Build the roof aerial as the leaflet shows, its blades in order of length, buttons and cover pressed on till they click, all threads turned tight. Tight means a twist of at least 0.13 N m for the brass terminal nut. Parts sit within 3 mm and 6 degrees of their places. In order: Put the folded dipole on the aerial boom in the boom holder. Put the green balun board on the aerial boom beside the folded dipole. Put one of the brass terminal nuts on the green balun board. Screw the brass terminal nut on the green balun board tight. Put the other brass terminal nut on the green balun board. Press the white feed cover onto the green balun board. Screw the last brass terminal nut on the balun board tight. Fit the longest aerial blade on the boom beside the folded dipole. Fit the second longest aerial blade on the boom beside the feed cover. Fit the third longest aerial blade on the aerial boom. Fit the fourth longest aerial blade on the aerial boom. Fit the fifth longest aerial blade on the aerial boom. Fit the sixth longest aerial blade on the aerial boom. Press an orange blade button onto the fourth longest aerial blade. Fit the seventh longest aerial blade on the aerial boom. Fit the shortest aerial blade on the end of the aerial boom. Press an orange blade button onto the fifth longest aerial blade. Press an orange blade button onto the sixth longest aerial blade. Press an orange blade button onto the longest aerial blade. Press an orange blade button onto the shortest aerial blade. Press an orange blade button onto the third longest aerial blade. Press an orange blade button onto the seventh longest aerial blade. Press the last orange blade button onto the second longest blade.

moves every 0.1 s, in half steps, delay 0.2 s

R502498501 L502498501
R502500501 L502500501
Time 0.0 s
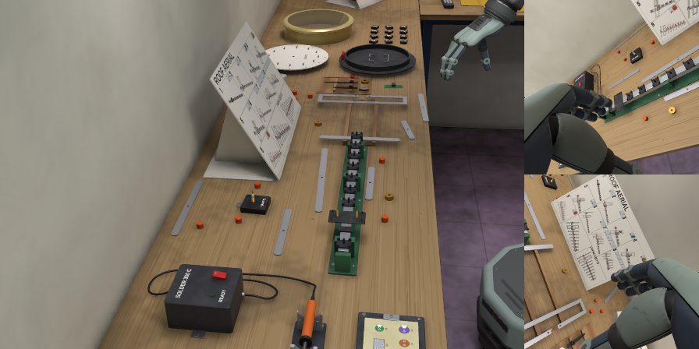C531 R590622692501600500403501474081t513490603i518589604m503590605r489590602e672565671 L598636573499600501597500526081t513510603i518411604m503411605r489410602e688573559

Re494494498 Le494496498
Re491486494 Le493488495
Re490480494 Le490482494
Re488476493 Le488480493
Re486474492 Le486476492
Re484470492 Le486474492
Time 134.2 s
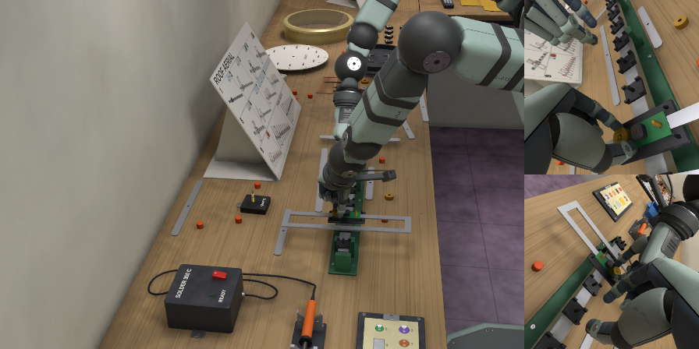C531 R539683564501600500479500402014t512521604i512558605m505537562r491534555e579582616 L528696536500600500521500402006t514475604i514450605m505463561r492466554e557589484

Lm500500497r500500498
Lr500500498
hold
Lm500500497r500500498
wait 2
L497498501500514500500m500499498r500499498
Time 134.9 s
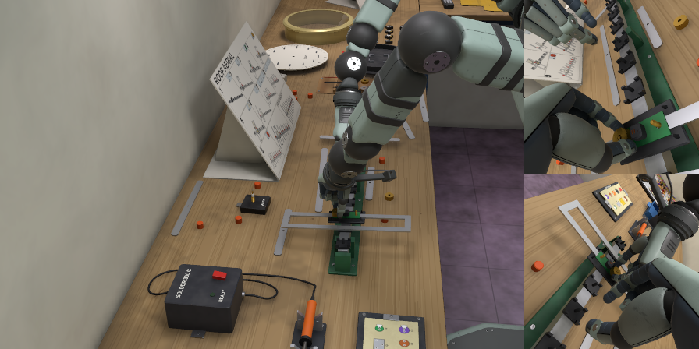C531 R539683564501600500479500402014t512521604i512558605m505537562r491534555e579582616 L528696536500600500521500402005t514474604i514450605m505463555r492466549e557589484

L497498501500526500500
L497498501499532502500
L497498501499532502500
L499498502500532500500
L499498502500532500500
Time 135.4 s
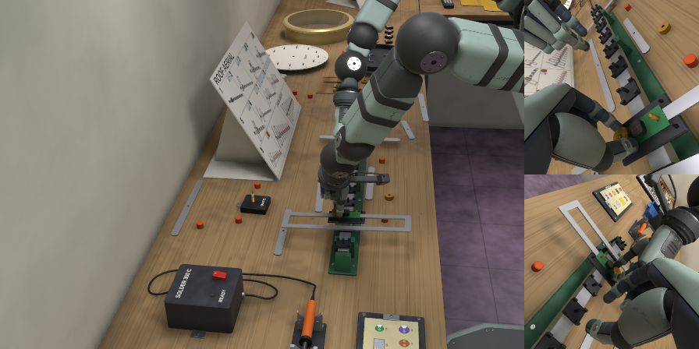C531 R539683564501600500479500402014t512521604i512558605m505537562r491534555e579582616 L527696536500600500503500400006t517474604i513450605m506462553r492465547e556590486

L500498500500534500500t497467483r500499499
L502498501500534500500
L502498501499532502500
L501498503499532502500t494469484i507532481
L502498501500532500500
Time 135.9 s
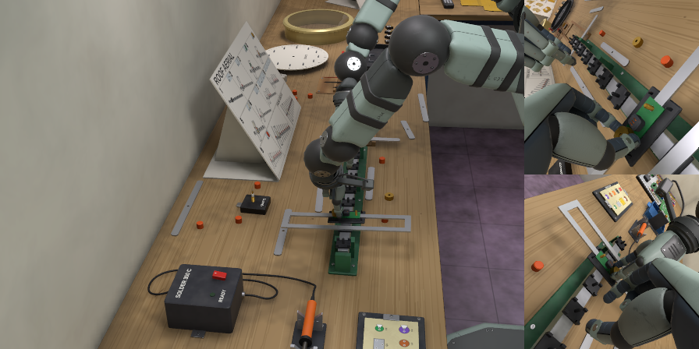C531 R539683564501600500479500402014t512521604i512558605m505537562r491534555e579582616 L527696536500600500474500403004t521473604i513449605m506462553r492464546e555592490

L502498501500530500500t491469484
L496496500501520503500t491471485
hold
Lt490473485i506531480
L492498503
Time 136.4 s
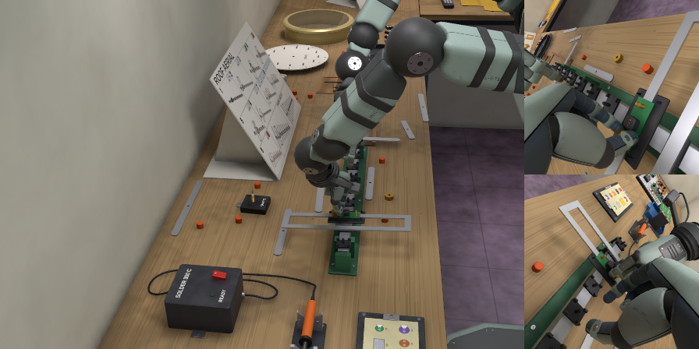C531 R539683564500600500479500402014t512521604i512558605m505537562r491534555e579582616 L528696536500600500453500412000t521469603i513451605m506462553r492464546e553594494

L502500501500500500500
hold
hold
Lt490473486
L502498501500500500500
hold
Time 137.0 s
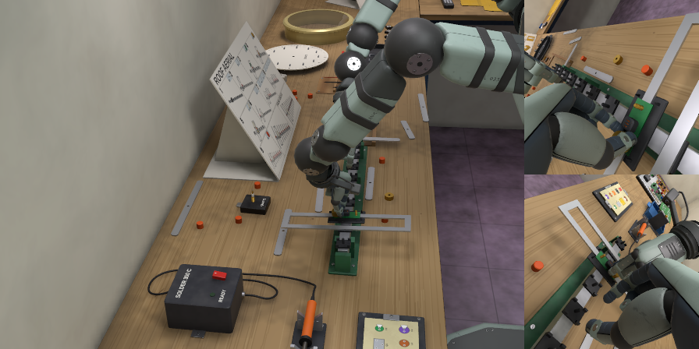C531 R539683564501600500479500402014t512521604i512558605m505537562r491534555e579582616 L529696536500600500453500412000t519469603i513451605m506462553r492464546e553594494

Li506532479
hold
L502498501500500500500
Lt489473486
hold
hold
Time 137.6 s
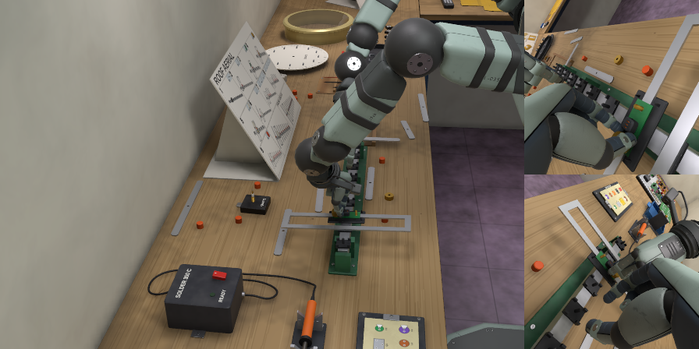C531 R539683564501600500479500402014t512521604i512558605m505537562r491534555e579582616 L529696536501600501454501411001t518470603i513451605m506462553r492464546e553594493

hold
L494498504497500501500t495485494i504520491
L490496505497498503500t499498499i500502499
L490496505499494504500t500501500i500499500
L490498505499486502500
L492498503499462502500t498500500i500500499
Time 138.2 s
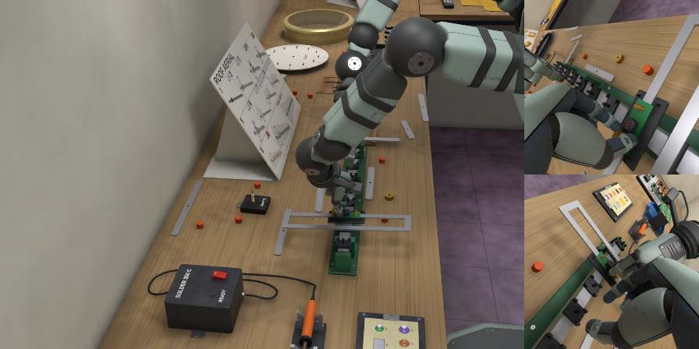C531 R539683564500600500479500402014t512521604i512558605m505537562r491534555e579582616 L529696536501600500455500411002t518471603i513450605m506462553r492464546e554594494

L497498503499438502500t497500500i500500499
L499496502501420503500t496503500i500497500
L500496500501416503500t493506500i500495500m500502503r500501504
L500498500500446500500t491506500i500494501m500501503r500502506
L502498501500480500500t491505500i500497501m500500505r500502506
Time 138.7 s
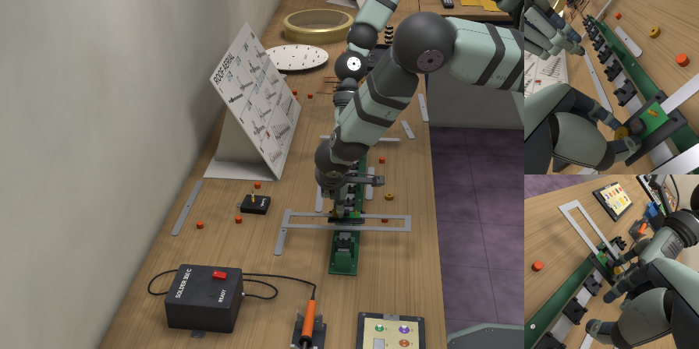C531 R539683564501600500479500402014t512521604i512558605m505537562r491534555e579582616 L527695536499600500504500400009t520476604i513446605m506462553r492464546e555590488

Lt495502500m500500505r500501505
Lt500499500m500500505
Li500503500m500500504r500500503
Lt502495501i500506500
Li500507500r500500501
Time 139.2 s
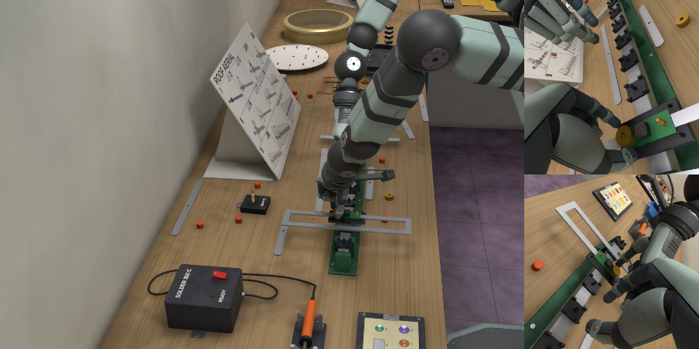C531 R539683564501600500479500402014t512521604i512558605m505537562r491534555e579582616 L527695536499600500521500402015t511480604i513442606m506464560r492466554e557588485

Lt501496500i500501499
Lt501496499i501507498
Lt501491498i501510497m500500499r500500498
Lt501491497i501512497m500500498
Lt501489497i501513496m500500497r500500497
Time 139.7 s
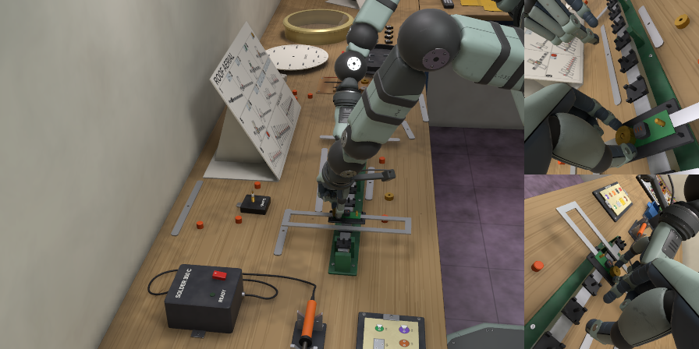C531 R539683564501600500479500402014t512521604i512558605m505537562r491534555e579582616 L527695536499600500520500402010t512477605i513446605m506463562r492466556e557588485

Lt502488497i502514496
Lt503487496i503515495m500500498r500500498
Lt503485496i503516495r500499498
Li503517494m500500499
Lt502484495i502519493m500500499
Lt502483494i502520492m500500499
Lt502482494i503521492m500500499r500500499
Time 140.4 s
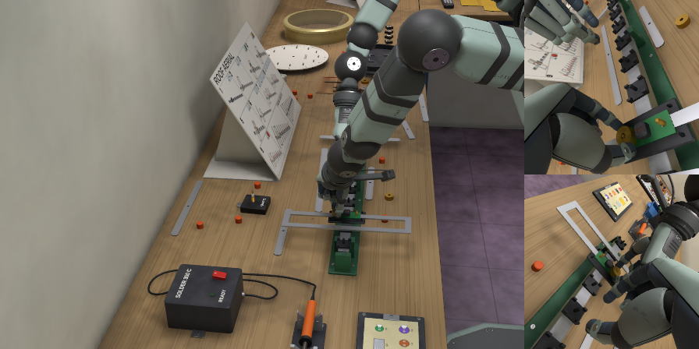C531 R539683564501600500479500402014t512521604i512558605m505537562r491534555e579582616 L527695536499600500520501402009t512476604i514447606m506463558r492465551e557588485

Lt503480493i504522491m500500499
Li504523491m500500499
Lt503478492i503523490m500500499
Li502524489
Lt503477491i503525488m500500499r500500499
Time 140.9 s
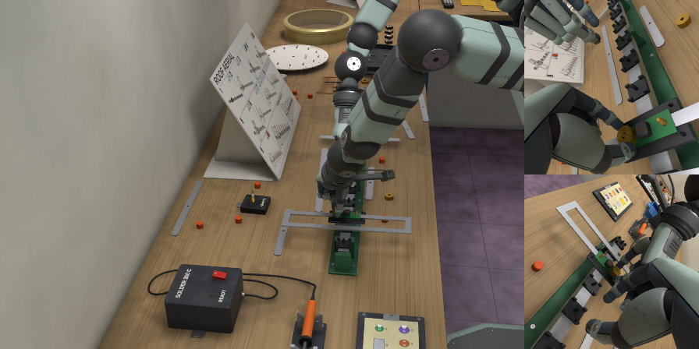C531 R539683564501600500479500402014t512521604i512558605m505537562r491534555e579582616 L527695536499600501520501402008t512476604i515447606m506463557r492465550e557588485

Lt504476491i504526488
Lt505474490i505527487m500500499
Lt505473489i505528486r500499499
Lt506472488i506529486m500500499
Lt505471488i505530485
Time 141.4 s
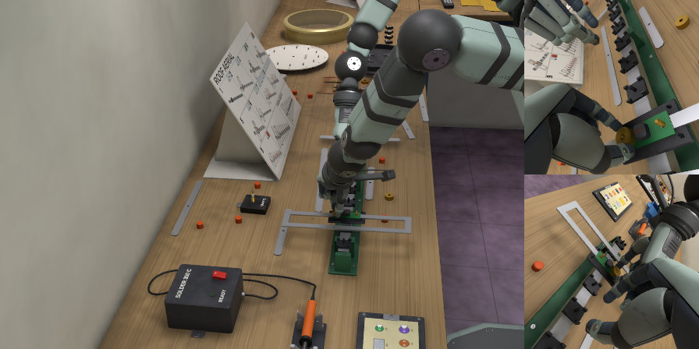C531 R539683564500600500479500402014t512521604i512558605m505537562r491534555e579582616 L527695536499600501520501402008t511476604i513447606m506463555r492465549e557588485

Lt505471487i505531484
L502498501500500500500t503480493i503522491
Lt501495499i501505499
Lt499501500i498499500
hold
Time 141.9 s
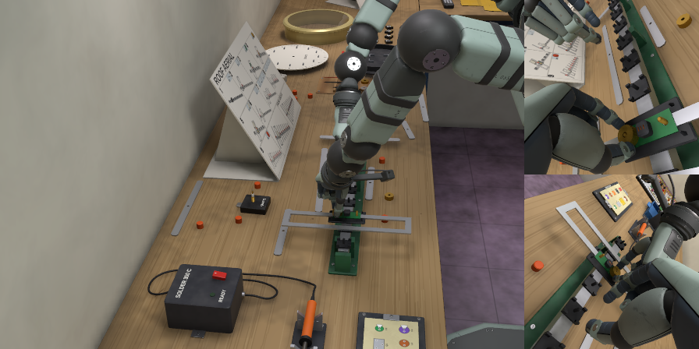C531 R539683564501600500479500402014t512521604i512558605m505537562r491534555e579582616 L527695536499600501520501402006t512474604i519449606m506463555r492464548e557588485

Lt500502500i497498500
Li499498500
Lt501504500i499494500
Li498493500
Li498493500
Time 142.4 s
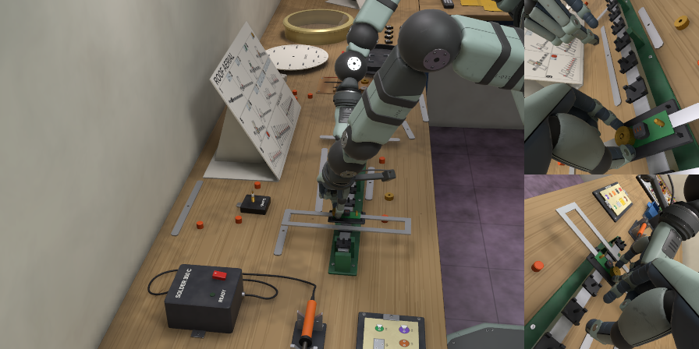C531 R539683564500600500479500402014t512521604i512558605m505537562r491534555e579582616 L527695536500600501520501402010t511477604i514446606m506463555r492464548e557588485

Lt500500499i499497500m500500501
Lt500499500i500501500m500500504r500501503
Lt501499500m500500505r500502505
Lm499500505r500502505
Li500502499m499500502r500501504
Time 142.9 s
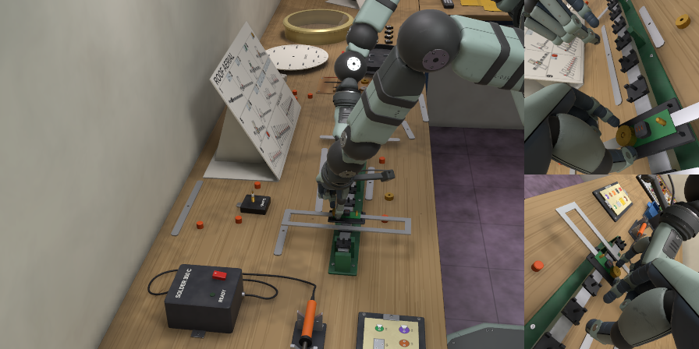C531 R539683564501600500479500402014t512521604i512558605m505537562r491534555e579582616 L527695536499600501520501402015t511480604i513440606m506463557r492465550e557588485

Lm500500502
Lm500500502
L503500499
hold
hold
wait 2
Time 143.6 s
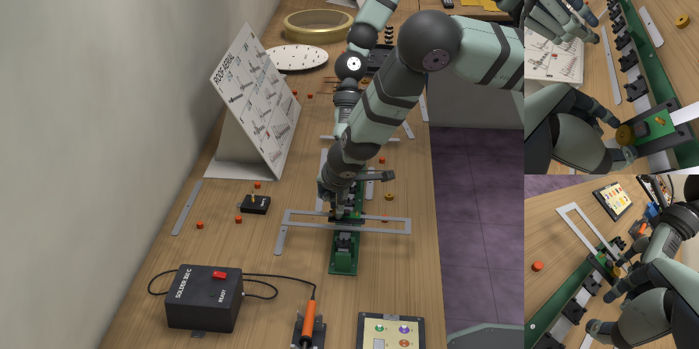C531 R539683564501600500479500402014t512521604i512558605m505537562r491534555e579582616 L527695536499600501520501402014t512479604i513442605m505463562r492466555e557588485

Lt501499500i500501500
Lt501496500i500504500
hold
Li500504500
Lt500502500i500505500
hold
Lt500499500i500502500
Lt501488497i502511496m500500499r500500499
L503502499t502476492i504522490m500500497r500500498
Lt504466484i507532482r500500497
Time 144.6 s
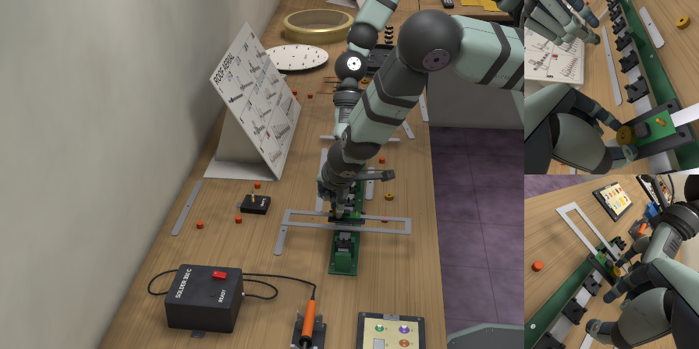C531 R539683564501600500479500402014t512521604i512558605m505537562r491534555e579582616 L527695536499600501520501402010t513478604i513446606m505463562r492466555e557588485

L504500500498500499500m500500497
Lt504467484i505533481m500500497r500500498
Lr500500498
Lm500500497r500500498
Lr500500498
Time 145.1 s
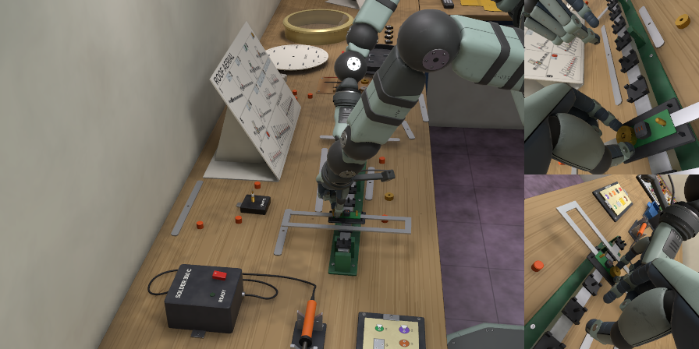C531 R539683564501600500479500402014t512521604i512558605m505537562r491534555e579582616 L527695536499600501520501402008t511475604i513447605m505463557r492466552e557588485

Lm500500498r500500498
Lm500500498r500499498
hold
Lm500499498
Lr500499499
hold
hold
Lr499499499
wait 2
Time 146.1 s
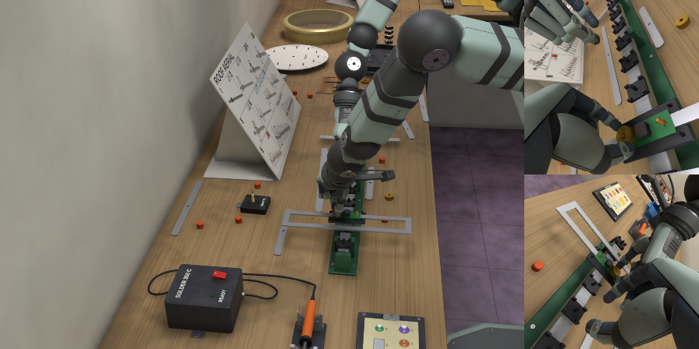C531 R539683564501600500479500402014t512521604i512558605m505537562r491534555e579582616 L527695536499600501520501402008t511475604i513447605m505462553r491464547e557588485

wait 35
L504500500498512499500
L506500500498526499500
L506502500498530499500
L506502500498530499500t504468484
L508500501498532499500t502468484
L508502501498532499500
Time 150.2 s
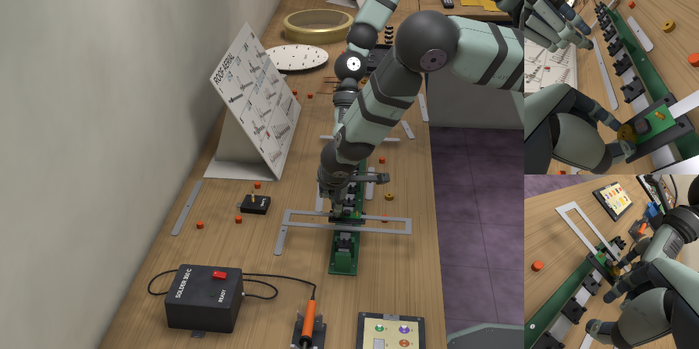C531 R539683564501600500479500402014t512521604i512558605m505537562r491534555e579582616 L527695536499600501505501400008t514475604i513447605m505462553r491464547e556589486

L508502501498532499500t500469485
L504500500500530500500
L504500501500532500500
L506500500500532500500
L509500499498532499500
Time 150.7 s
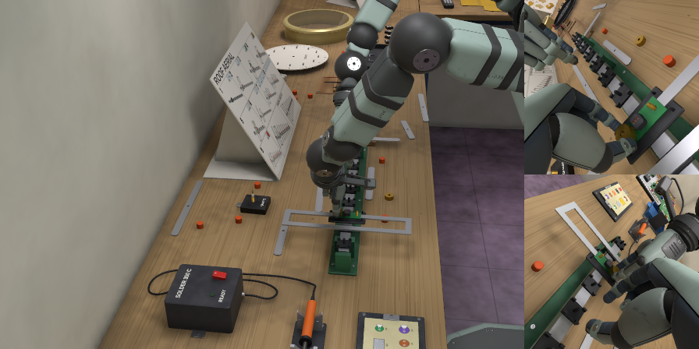C531 R539683564501600500479500402014t512521604i512558605m505537562r491534555e579582616 L527695536499600500477500403006t515473604i513448605m505462553r491464547e555591490

L509500499498530499500
L509500499500518500500
L509502499501508498500t496470484
hold
hold
